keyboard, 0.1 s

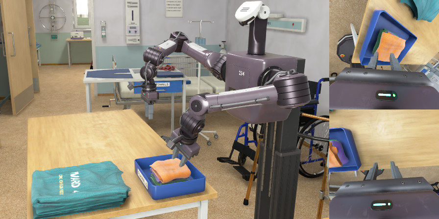R -71 487 1646, 0 100 0, -35 0 94, 36. L 55 547 1259, -20 86 46, -61 -48 63, 33. Base. Camera 1530, 0 27 96, 100 0 0

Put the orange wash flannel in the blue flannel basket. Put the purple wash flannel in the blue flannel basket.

L> r5 k2 q2 l2
